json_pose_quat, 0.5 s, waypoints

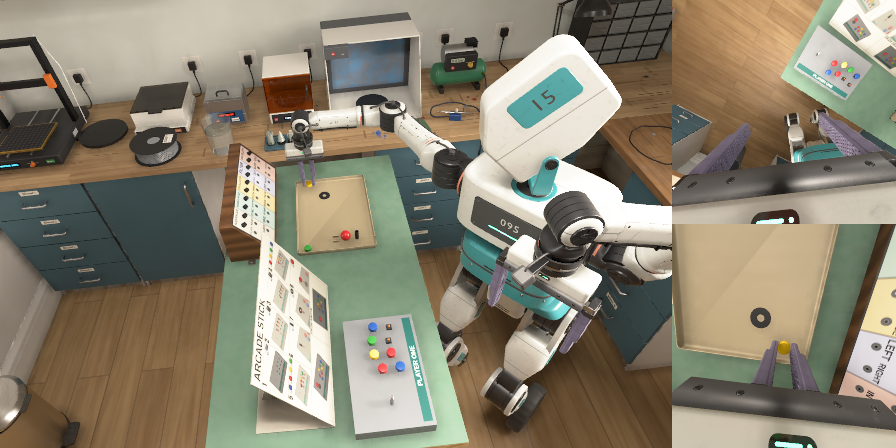R 157 -753 861, 1 0 -100, 78 -63 1, 22. L 404 176 1224, 0 0 -100, 0 -100 0, 128. Base. Camera 924 288 1951, -45 -53 -72, -71 70 -7
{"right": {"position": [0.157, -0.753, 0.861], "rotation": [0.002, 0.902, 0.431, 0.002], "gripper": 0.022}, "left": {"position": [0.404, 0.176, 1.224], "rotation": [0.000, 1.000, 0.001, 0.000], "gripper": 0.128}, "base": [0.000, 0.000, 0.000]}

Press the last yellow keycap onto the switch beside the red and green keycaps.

{"right": {"position": [0.195, -0.669, 0.914], "rotation": [-0.001, 0.904, 0.427, 0.001], "gripper": 0.000}, "base": [0.000, 0.000, 0.001]}
